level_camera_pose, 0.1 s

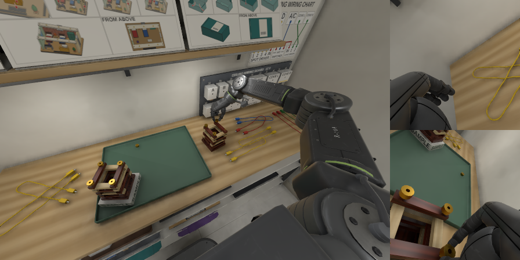R 113 430 524, 0 100 0, -100 0 -10, 6, tips 13 25 104, 13 51 106, 5 37 58, -8 34 52, -18 33 48. L -618 357 15, 0 100 0, 64 0 -77, 81, tips 13 10 103, 18 -89 104, 3 -90 105, -11 -90 102, -24 -88 86. Base. Head -25 44. Camera 561, 0 69 72, 100 0 0
R528608381500600500400500490006t500500500i500500500m500500500r500500500l500500500 L346589254500600500564500423081t500500500i500500500m500500500r500500500l500500500 B500500500 E500500

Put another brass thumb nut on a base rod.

R528608381500600501400500490000t500504499i501496499r500500499l501500500
